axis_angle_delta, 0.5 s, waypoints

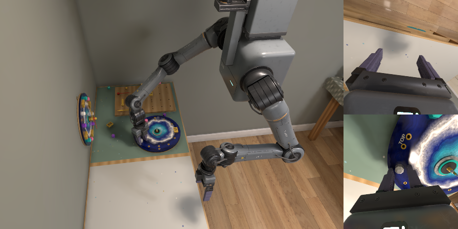R 503 -85 33, -5 7 -100, -78 -62 0, 37. L 246 348 171, 9 18 -98, -7 98 18, 94. Base. Camera 499 887 1233, -12 -69 -71, -99 15 3

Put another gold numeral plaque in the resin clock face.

right position: 0.0 -0.3 1.6; rotation: 0.35 0.06 0.93 0.5; gripper: 5.3
left position: 0.0 0.0 0.0
base: 0.0 0.0 0.0
